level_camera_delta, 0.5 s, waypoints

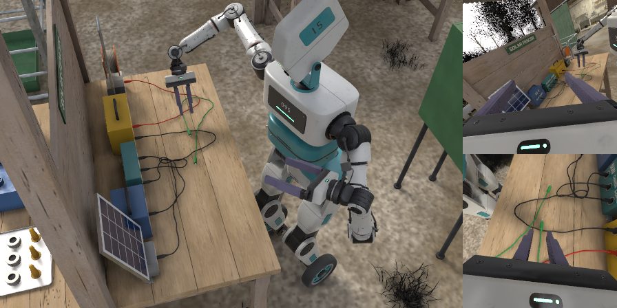R -200 1511 1575, 17 81 -57, -96 0 -28, 34. L 144 1168 959, -85 11 52, 52 32 79, 128. Base. Camera 1592, 0 75 66, 100 0 0

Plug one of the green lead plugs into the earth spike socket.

R509524449500497500500 L500500500 B500500500
